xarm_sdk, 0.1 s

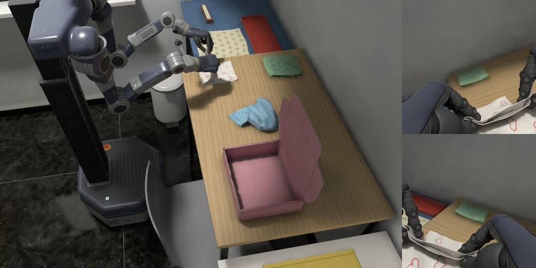R 546 -7 948, 31 43 -85, 94 0 34, 0, tips 14 41 125, 25 48 125, 7 51 127, -10 43 56, -22 42 51. L 548 102 947, 31 -42 -85, -94 0 -34, 0, tips 16 -42 125, 26 -51 126, 6 -49 126, -10 -43 56, -22 -41 51. Base. Camera 296 -1223 1996, 10 62 -78, 98 -17 -1
right.set_servo_cartesian([546.4, -7.0, 948.3, 158.4, -23.7, 98.8])
right.set_gripper_position(0)
right.move_thumb(14.4, 40.6, 124.9)
right.move_index(24.6, 47.9, 125.0)
right.move_middle(6.8, 51.4, 126.6)
right.move_ring(-9.9, 43.2, 56.0)
right.move_little(-21.8, 42.0, 51.0)
left.set_servo_cartesian([547.8, 101.7, 947.4, -158.3, -23.3, -99.2])
left.set_gripper_position(0)
left.move_thumb(15.6, -42.2, 124.5)
left.move_index(25.6, -51.2, 126.0)
left.move_middle(6.1, -49.0, 125.5)
left.move_ring(-9.6, -42.8, 55.9)
left.move_little(-21.8, -41.5, 51.1)
base.move(0.0, 0.0, 0.0)

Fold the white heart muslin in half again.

right.set_servo_cartesian([563.0, -7.6, 943.0, 166.1, -24.8, 95.6])
right.move_thumb(21.3, 84.4, 98.1)
right.move_index(16.6, 27.3, 114.1)
right.move_middle(3.2, 28.3, 111.0)
right.move_ring(-10.0, 43.5, 55.9)
right.move_little(-21.2, 41.1, 51.6)
left.set_servo_cartesian([563.7, 103.2, 942.0, -166.1, -24.1, -96.1])
left.set_gripper_position(4)
left.move_thumb(21.0, -84.4, 98.1)
left.move_index(16.9, -27.8, 114.3)
left.move_middle(3.4, -28.5, 111.2)
left.move_ring(-9.7, -43.0, 55.8)
left.move_little(-21.4, -41.5, 51.1)
base.move(0.2, -0.1, 0.0)
